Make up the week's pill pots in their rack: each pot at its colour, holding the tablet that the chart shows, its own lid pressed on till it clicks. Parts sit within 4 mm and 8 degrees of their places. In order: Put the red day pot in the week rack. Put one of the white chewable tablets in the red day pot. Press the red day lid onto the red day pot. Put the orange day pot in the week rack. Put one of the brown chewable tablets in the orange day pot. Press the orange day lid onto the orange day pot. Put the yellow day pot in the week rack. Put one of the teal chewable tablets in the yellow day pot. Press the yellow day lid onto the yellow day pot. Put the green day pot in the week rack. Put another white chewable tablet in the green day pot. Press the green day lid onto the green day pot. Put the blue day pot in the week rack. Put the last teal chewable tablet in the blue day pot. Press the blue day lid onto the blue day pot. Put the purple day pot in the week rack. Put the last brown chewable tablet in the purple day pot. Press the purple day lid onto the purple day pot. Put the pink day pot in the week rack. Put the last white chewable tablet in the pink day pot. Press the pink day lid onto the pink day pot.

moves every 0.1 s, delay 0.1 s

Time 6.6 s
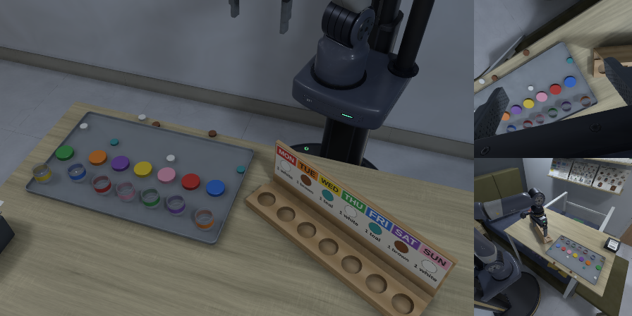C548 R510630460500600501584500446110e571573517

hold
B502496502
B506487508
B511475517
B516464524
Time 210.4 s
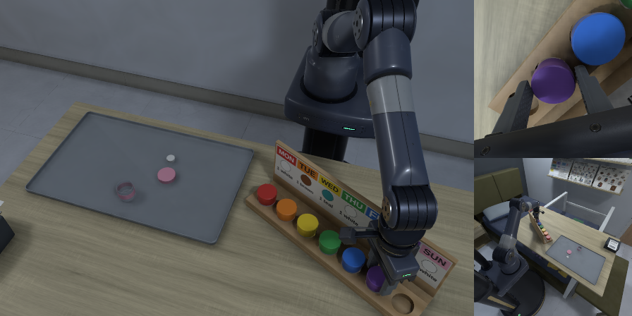C548 R568708352500600500477500597050e565612428

R496471503
R484465508
R470469514
R459476518
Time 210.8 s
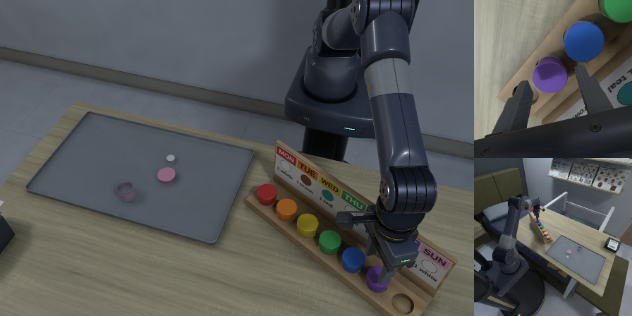C548 R563697354500600500477500597050e564607432

R454482522500500500508
R451488523
R450492523
R450495523
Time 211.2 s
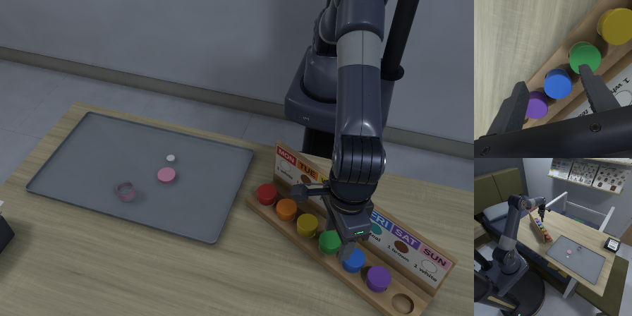C548 R543690363500600500477500597058e555599440

R450495523
R450497523
R450498523
R450500523
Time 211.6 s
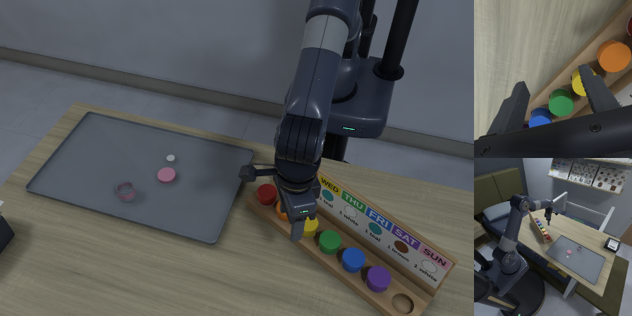C548 R518689374500600500477500597058e543595447

R451500522
R451500523
R450500524
R450501523
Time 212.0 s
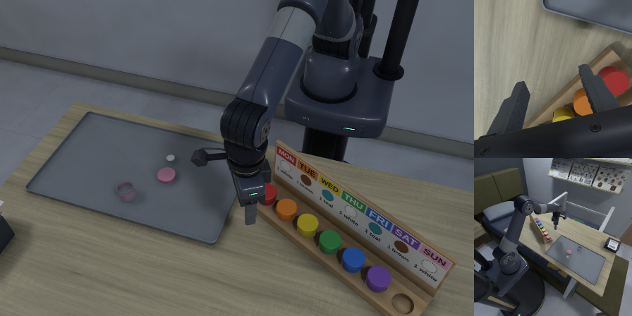C548 R497689383501600500477500597058e534595451

R450501522
R450501522
R450502523500500501500
R450503523
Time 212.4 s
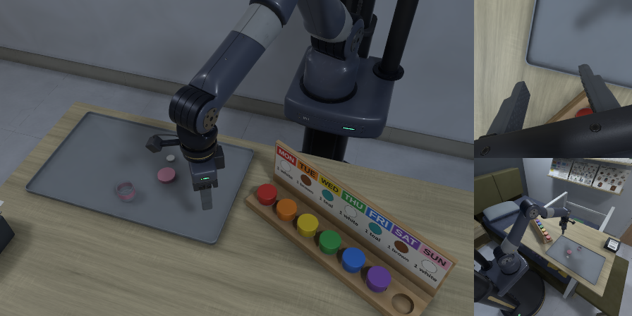C548 R475690393500600500477500597058e524598454

R450504523
R450505522
R450507522
R451510522
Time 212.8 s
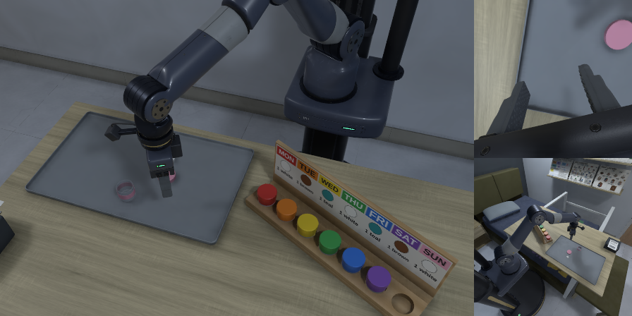C548 R453692403501600500477500597058e512604456

R453513521
R456518520
R463522517
R476523512
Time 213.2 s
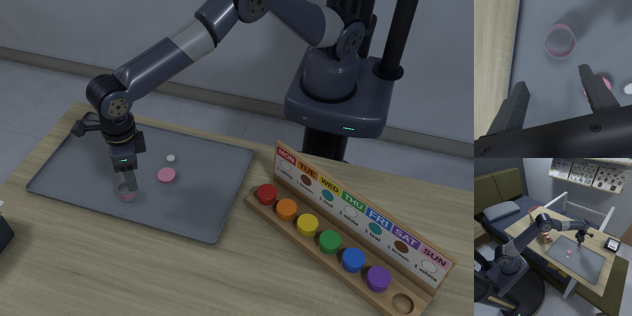C548 R434700411501600500477500597058e500615458

R489519506
R496510502
hold
R501499501
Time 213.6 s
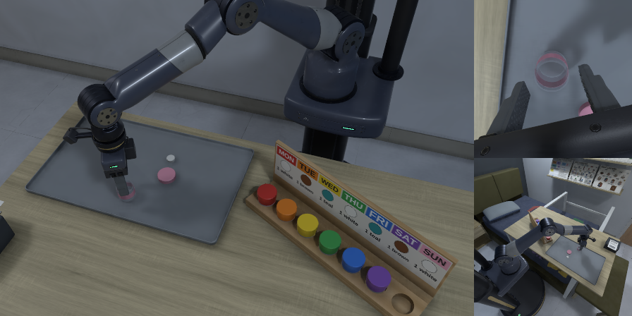C548 R431706412500600500477500597058e497619458

hold
R501500500
R501506500
R501512500
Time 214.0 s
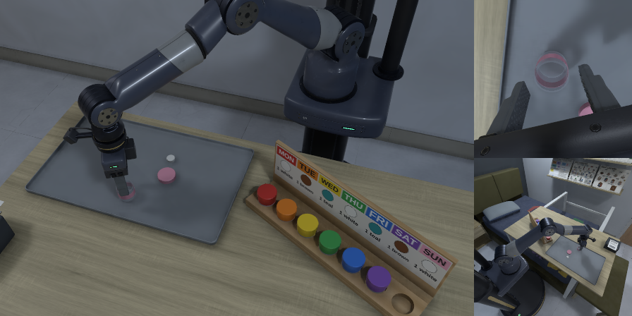C548 R431706412500600500477500597058e497619458

R501515500
R501513500500500500478
R501507501
R501503501
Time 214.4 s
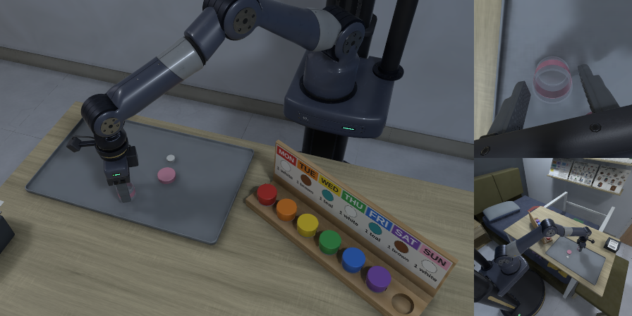C548 R431712412500600500477500597048e496622457

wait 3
R501500501500500500495
hold
hold
R500490500
R500480500
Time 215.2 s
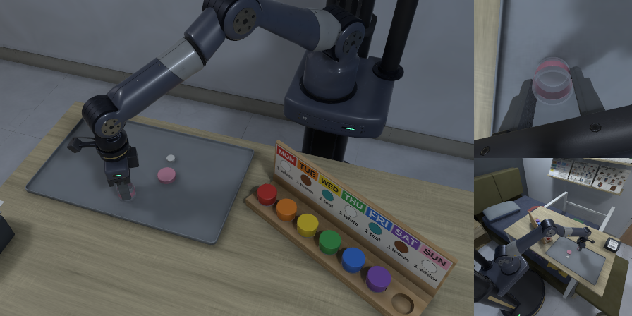C548 R431713412500600500477500597040e496622457

R501475501
R501477501
R501485501
hold
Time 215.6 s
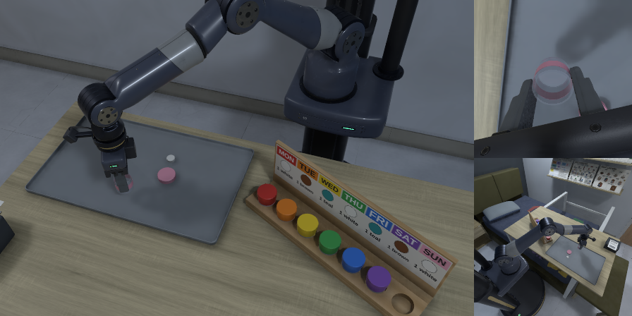C548 R431703412500600500477500597040e498618458

hold
hold
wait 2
R502500500
hold
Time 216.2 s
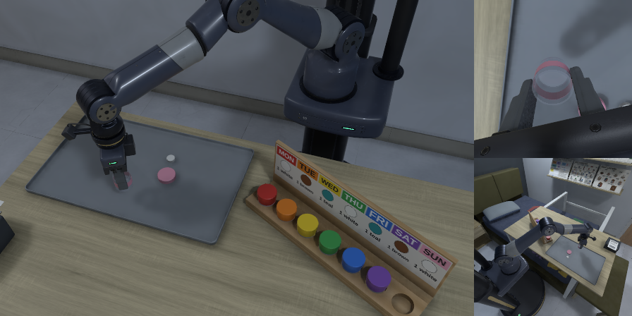C548 R431703412500600500477500597040e498618458

hold
hold
R507487498
R516475493
R530472487
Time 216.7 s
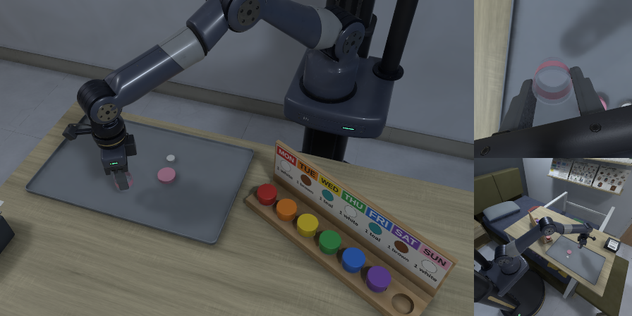C548 R433701412500600500477500597040e499617458

R542477482
R548482479
R549486478
R549490478
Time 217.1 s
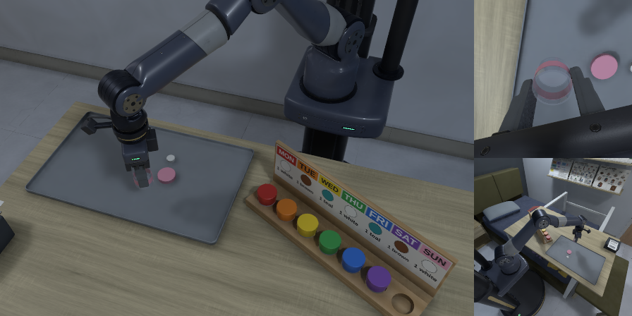C548 R449691404500600500477500597040e510606457

R549492478
R549493478
R550494477
R550495477
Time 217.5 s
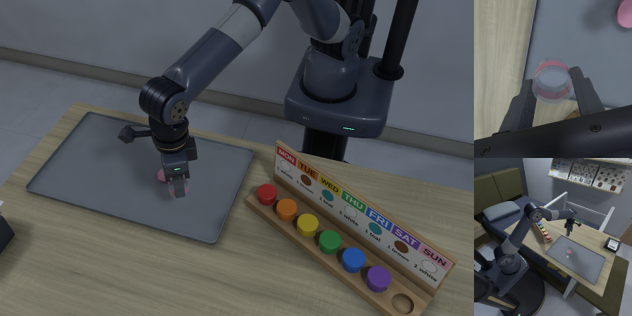C548 R469688394500600500477500597040e521599454

R549496478
R550497478
R550497478
R549498478
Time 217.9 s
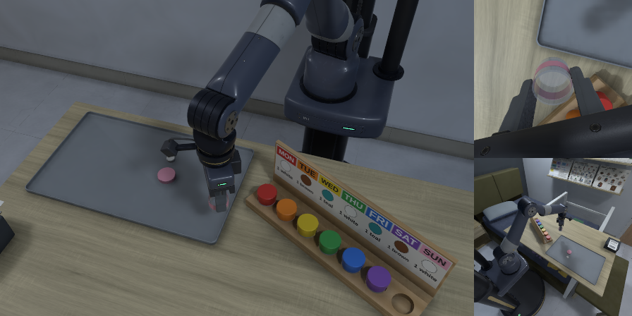C548 R494686382499600500477499597040e534595450

R549499478
R549499477
R549499477
R549499478
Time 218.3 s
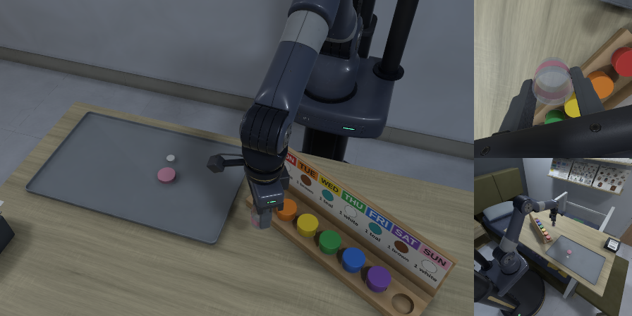C548 R513686373499600500477499597040e541596447

R549499478
R549499478
R549500478
R549500477
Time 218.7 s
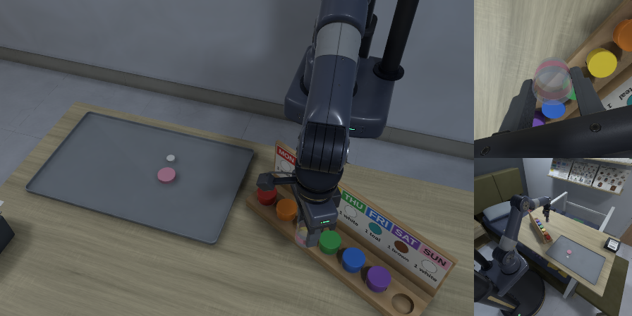C548 R534686363499600500477499597040e550598441

R549500477
R548500478
R549502478
R547507479
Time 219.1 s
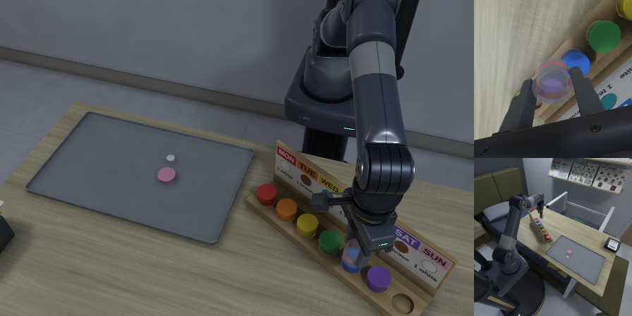C548 R558686351499600500477499597040e562607432

R546514479
R537524483499500499500
R528532488
R515531494
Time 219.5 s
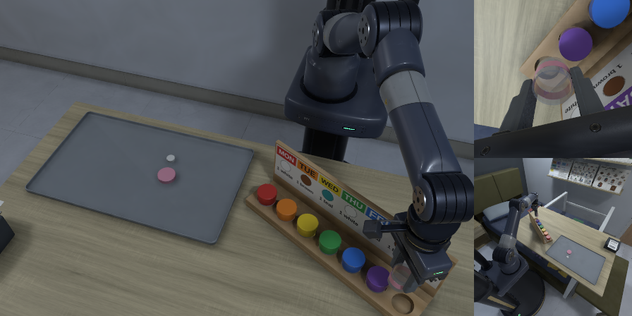C548 R575693343499600500477500597040e569616426

R505525498
R500512501
R499503501
hold
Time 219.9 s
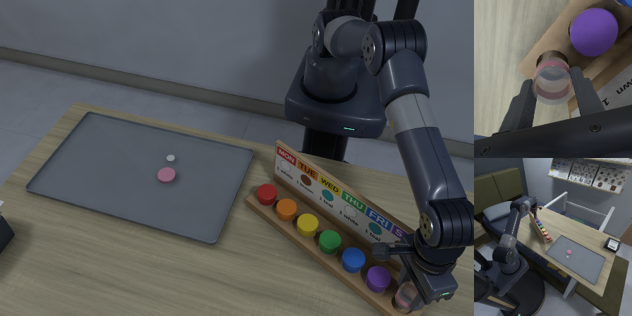C548 R579704341500600500477500597040e571621423

hold
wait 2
R498498501
hold
hold
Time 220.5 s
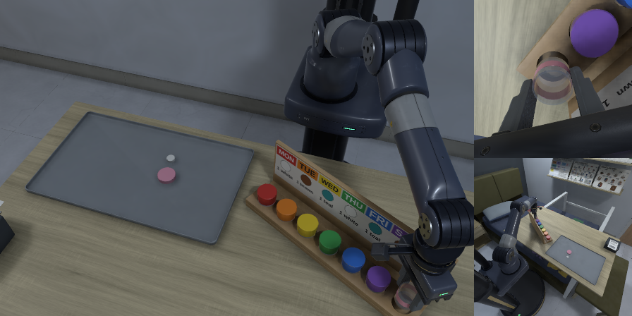C548 R578704341500600500477500597040e571622423

hold
R499502502
R499506502
R499509502
R500511501
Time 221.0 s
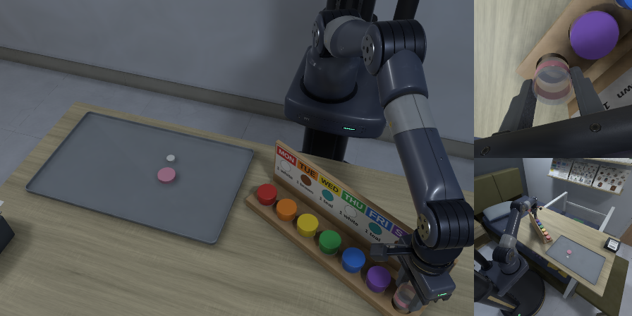C548 R578705341500600500477500597040e571622423

R500511501
R500509501
R499505501
hold
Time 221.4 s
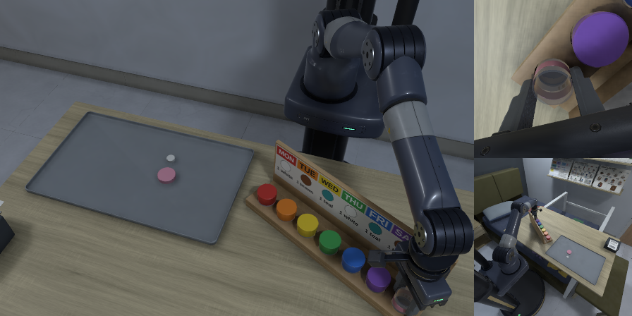C548 R578710341500600500477500597040e571624422

hold
R499500501500500500514
R499500502500500500505
hold
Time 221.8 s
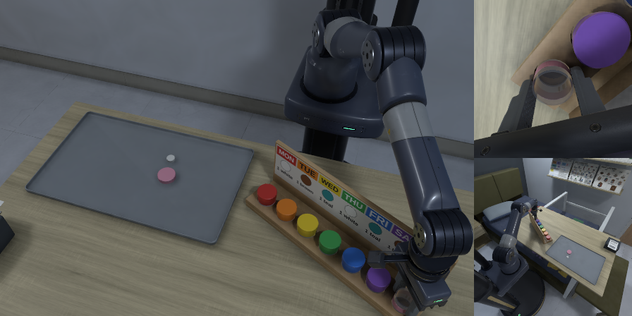C548 R578710341500600500477500597045e571624422

hold
hold
hold
R500485501
R498471502
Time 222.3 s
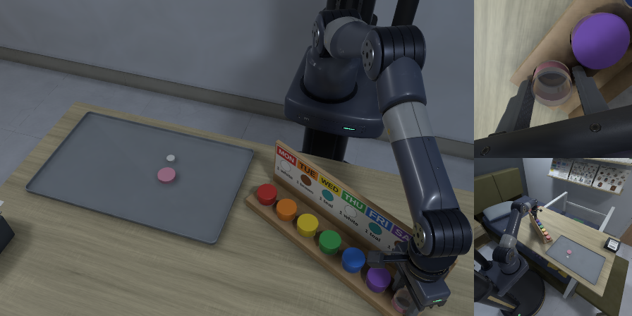C548 R578708342500600500477500597045e571623422

R489464509500503500500
R478467518500507500500
R468472526500510500500
R461480532500511500495
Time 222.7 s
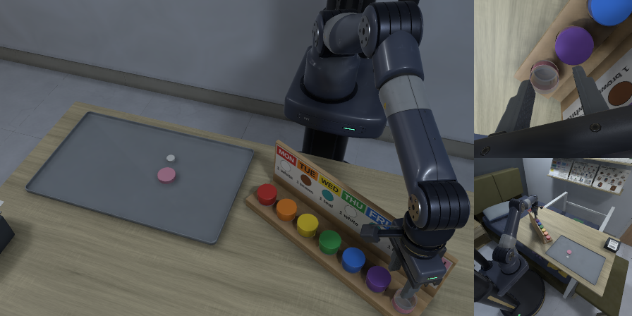C548 R570695348500600500486500599045e566610429

R458487534500512500500
R458490535500512500500
R458492535501512500500
R457494536501512500500
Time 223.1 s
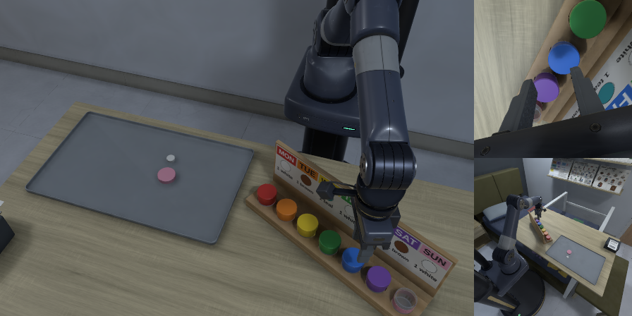C548 R554691361500600499501501600040e560600438

R457496535500512500500
R457497535500512500500
R456497536500512501500
R457498535500511501500
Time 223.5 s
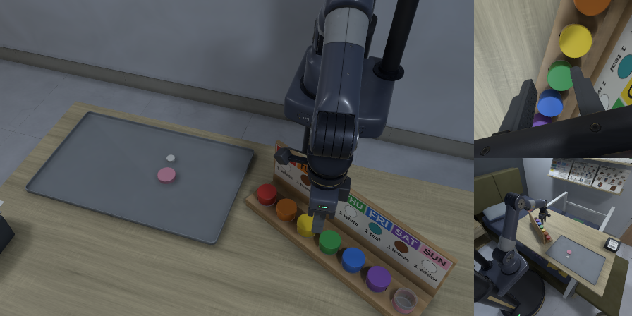C548 R536689376500600499520501598040e552592449

R458499535501511500500
R457500534501512500500
R457500534500512500500
R457500535500512500500
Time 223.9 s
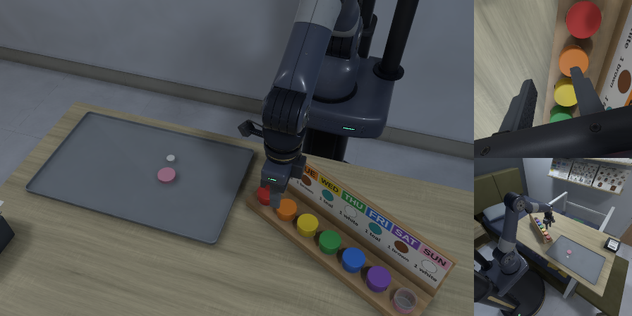C548 R514689392500600499538500592040e543586459

R458501536501512501500
R457501536501512501500
R457501534500512500500
R457501534500512500500
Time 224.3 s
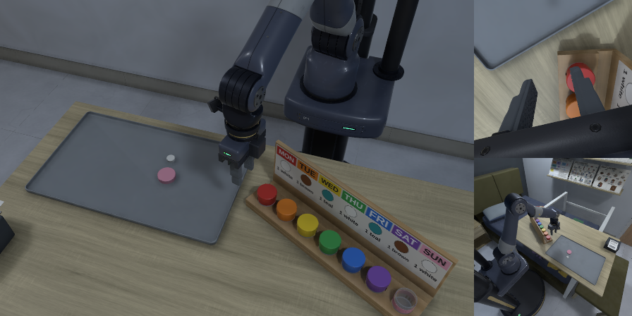C548 R498690406500600500553500585040e539585465

R458502535500512501500
R458503535500512501500
R458505535500512500500
R458507534501511500500
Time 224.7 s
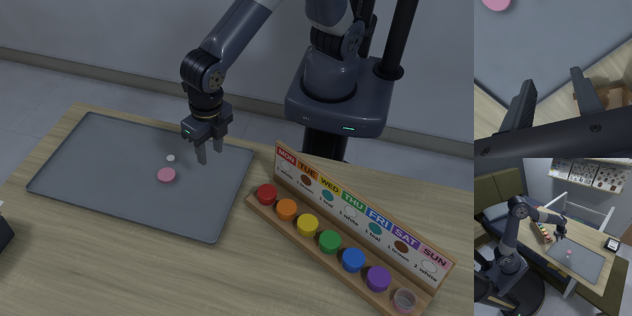C548 R478691423500600499569500573040e529585471

R457510534501511501500
R459513532500510501500
R463519530500506501500
R469523526
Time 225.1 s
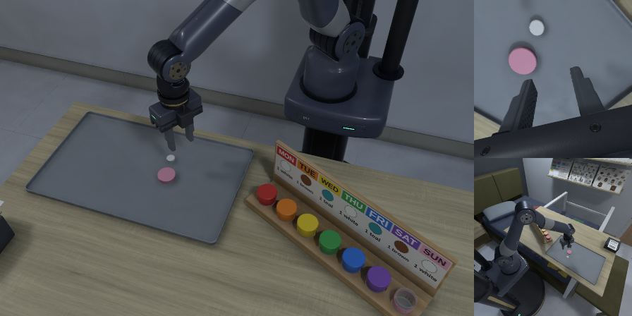C548 R462696435500600499578500563040e521588474

R480523518
R490519509
R497511502
hold
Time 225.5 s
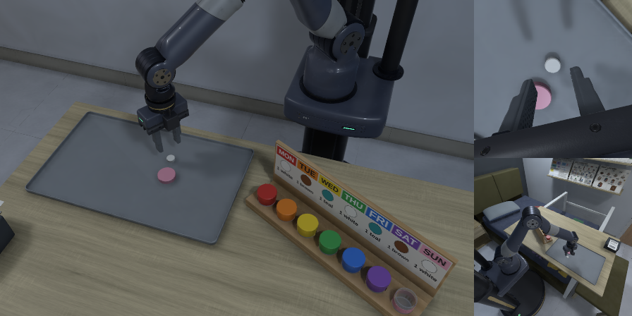C548 R454706442500600500578500563040e512594474

hold
hold
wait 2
R502500500
hold
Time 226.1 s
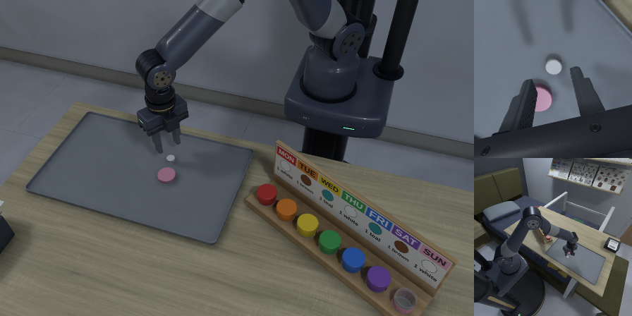C548 R454706441499600500578500563040e512594474

hold
hold
R501509500
R501518500
R500522500
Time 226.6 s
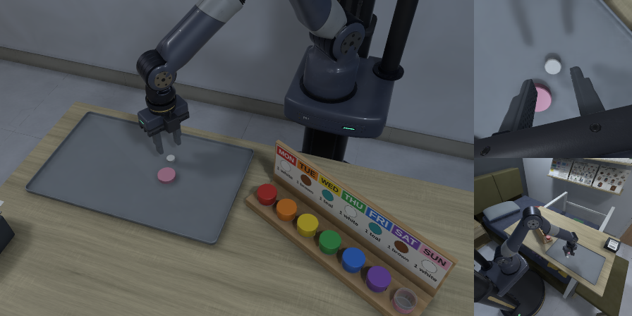C548 R454709441500600500578500563040e510595473

R500520501
R500515501
R501509501500501500478
R501504500
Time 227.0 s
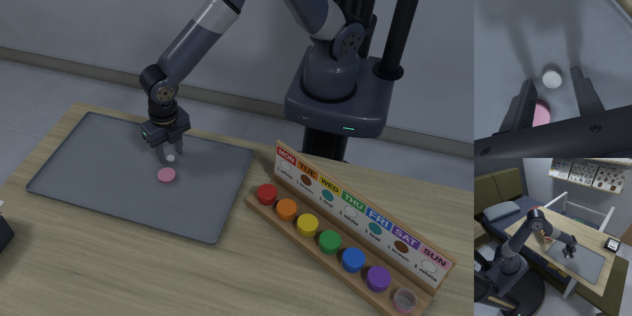C548 R454716441500600500578500563040e508598472

R500502500500500500500
R500500500
hold
hold
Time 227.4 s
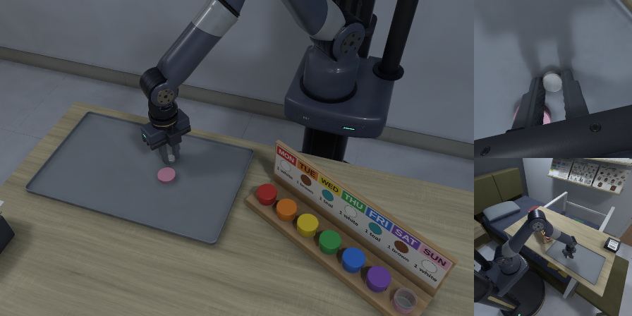C548 R454717441500600500578500562021e507599471

R501490501500500500497
R501480501
R500476501
R500478500
R500486500
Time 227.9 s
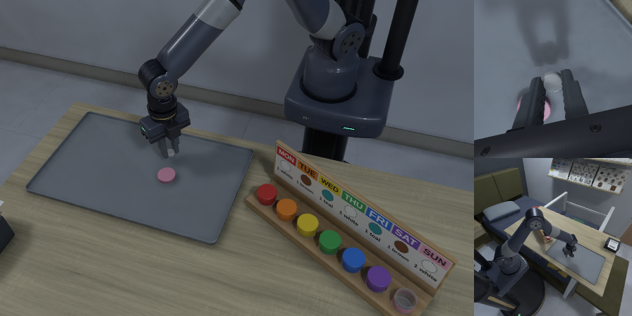C548 R454711441500600500578500562021e510596473

hold
hold
hold
R506487496500498500500
R514475490500496500500
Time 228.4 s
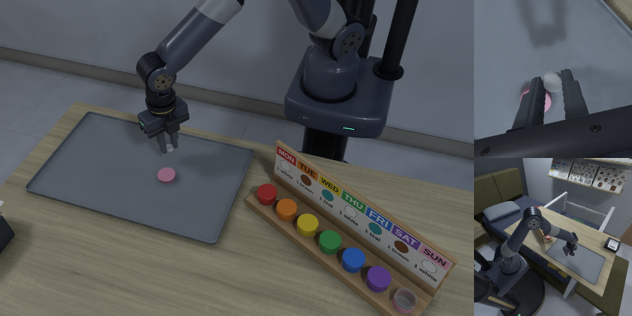C548 R454707441500600500578500562021e511594474

R526472481500492500500
R534476473500489500500
R540481469500488500500
R542485468500488500500
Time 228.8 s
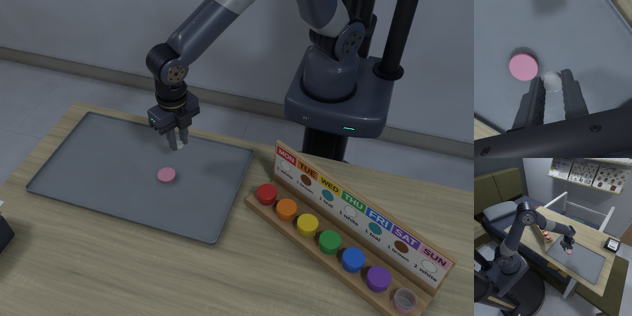C548 R466696432499600500569500572021e524587473

R541488468500489499500
R542490467499489499500
R542492467499488500500
R542494467500488500500
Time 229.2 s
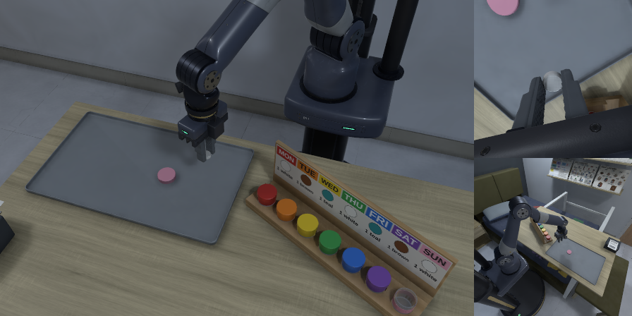C548 R482691419500600500558500582021e531585470

R542495467500488499500
R542495467500488499500
R542495467499489499500
R542496467499489500500
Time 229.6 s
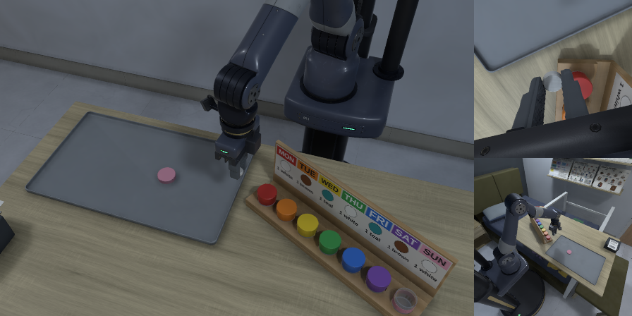C548 R500689404500600501542500591021e539585465

R542497467500488500500
R542497467500488499500
R542497467499488499500
R542497467499488500500
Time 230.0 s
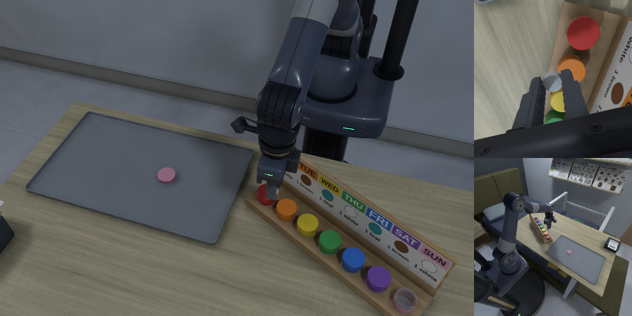C548 R521687387500600500523500597021e547587456

R542497467500488500500
R542497467500489499500
R541498467499489499500
R541499467499488500500
